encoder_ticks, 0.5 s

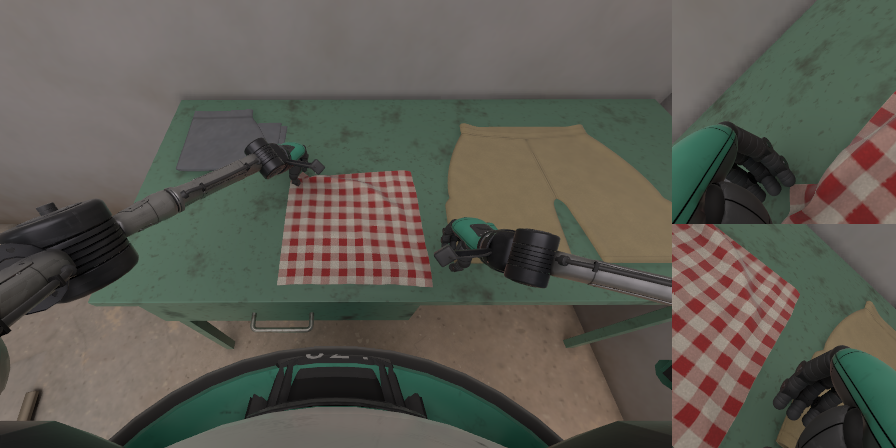R joints 28 75 -69 128 13 -53 75, 351 -237 883, -1 0 -100, 100 3 -1, 32, tips 15 24 124, 21 71 125, 4 70 125, -12 70 121, -28 73 109. L joints 51 21 -72 56 27 -33 42, 624 98 828, 12 -3 -99, -97 21 -13, 32, tips 15 -23 124, 21 -70 125, 4 -70 125, -13 -71 122, -28 -72 109. Torso joints 380. Base. Head 0 56. Camera 79 0 1425, 54 0 -84, 0 -100 0
2361,2898,1263,3506,2199,1443,2907,32,15,24,124,21,71,125,4,70,125,-12,70,121,-28,73,109,2624,2282,1233,2691,2358,1673,2530,32,15,-23,124,21,-70,125,4,-70,125,-13,-71,122,-28,-72,109,380,0,0,2048,2048,2686

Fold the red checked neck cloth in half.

2486,2768,1271,3363,2330,1415,2782,29,15,25,124,21,69,125,4,68,125,-12,70,121,-28,72,109,2639,2283,1245,2709,2370,1619,2542,28,15,-24,125,21,-69,125,4,-69,125,-13,-70,122,-28,-72,109,379,0,0,2048,2047,2685
